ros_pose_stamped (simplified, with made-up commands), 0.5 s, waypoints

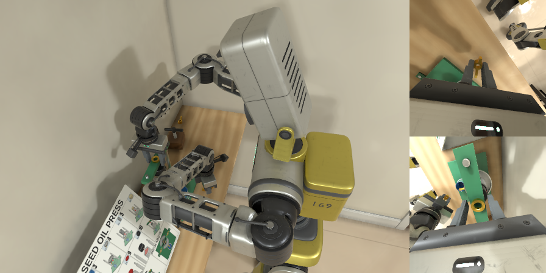R 462 -68 223, 0 0 -100, 100 -4 0, 44. L 293 -99 45, 0 0 -100, -54 84 0, 18. Base. Camera 79 511 1049, 21 -64 -74, -97 -24 -7
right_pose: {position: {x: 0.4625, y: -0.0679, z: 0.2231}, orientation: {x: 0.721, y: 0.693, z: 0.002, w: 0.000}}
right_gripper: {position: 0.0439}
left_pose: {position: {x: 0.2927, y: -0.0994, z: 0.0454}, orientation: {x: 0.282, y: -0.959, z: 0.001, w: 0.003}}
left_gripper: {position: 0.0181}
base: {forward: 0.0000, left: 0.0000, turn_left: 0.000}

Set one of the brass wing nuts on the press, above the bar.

right_pose: {position: {x: 0.4525, y: -0.1182, z: 0.2870}, orientation: {x: 0.678, y: 0.735, z: -0.012, w: 0.013}}
right_gripper: {position: 0.0409}
left_pose: {position: {x: 0.2937, y: -0.0984, z: 0.0784}, orientation: {x: 0.280, y: -0.960, z: 0.001, w: 0.003}}
left_gripper: {position: 0.0000}
base: {forward: -0.0003, left: 0.0000, turn_left: 0.000}
